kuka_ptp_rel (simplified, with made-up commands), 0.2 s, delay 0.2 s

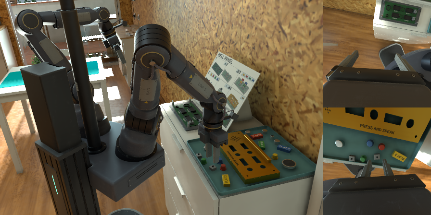R joints -31 -18 -75 135 -47 45 8, 187 -410 877, 0 0 -100, -34 -94 0, 32. L joints 1 -15 13 111 -11 71 -19, 335 212 1124, 27 -15 -95, -50 -86 0, 110. Torso joints 487. Base. Camera -556 -875 1493, 66 62 -43, 66 -75 -7

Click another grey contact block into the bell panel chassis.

R: PTP_REL {A1 -13.24, A2 1.18, A3 -15.43, A4 0.59, A5 -2.51, A6 -4.67, A7 2.69}
